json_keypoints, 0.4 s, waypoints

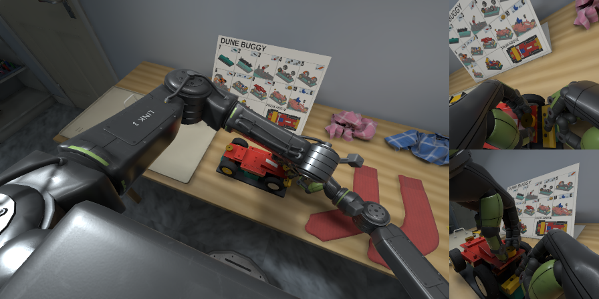R 441 -62 64, -5 85 -52, 89 28 37, 0, tips 21 44 80, 18 42 122, 6 43 75, -10 40 66, -22 39 60. L 441 -35 98, -1 0 -100, -91 -42 1, 17, tips 14 -30 124, 23 -63 125, 6 -61 124, -10 -40 60, -21 -39 54. Base. Head 22 55. Camera 87 27 625, 53 22 -82, 38 -93 0
{"right": {"points": [446.7, -164.3, 126.6, 432.2, -65.0, 60.2, 449.9, -59.5, 67.5], "thumb": [20.9, 44.3, 80.4], "index": [18.2, 41.9, 121.9], "middle": [5.7, 43.1, 74.6], "ring": [-9.8, 40.3, 66.2], "little": [-22.4, 39.0, 59.6]}, "left": {"points": [443.1, -35.9, 218.2, 424.8, -43.1, 98.4, 458.2, -27.7, 98.1], "thumb": [14.2, -30.1, 123.9], "index": [22.8, -62.8, 124.8], "middle": [6.4, -61.1, 124.3], "ring": [-9.5, -40.2, 59.9], "little": [-20.9, -39.2, 54.2]}, "base": [0.0, 0.0, 0.000], "head": [0.388, 0.955]}

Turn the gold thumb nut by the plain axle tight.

{"right": {"points": [446.1, -166.1, 121.5, 431.5, -67.3, 54.2, 449.3, -61.7, 61.4], "thumb": [20.9, 43.7, 79.7], "index": [18.7, 36.5, 119.2], "middle": [5.9, 43.6, 74.9], "ring": [-9.8, 40.3, 66.1], "little": [-22.4, 39.0, 59.5]}, "left": {"points": [443.7, -38.6, 217.4, 432.4, -31.9, 97.5, 452.9, -42.7, 97.2], "thumb": [14.4, -32.0, 123.1], "index": [22.7, -61.8, 124.8], "middle": [6.4, -61.1, 124.9], "ring": [-9.5, -40.2, 59.4], "little": [-21.1, -39.6, 53.9]}, "base": [0.1, -0.1, -0.001]}
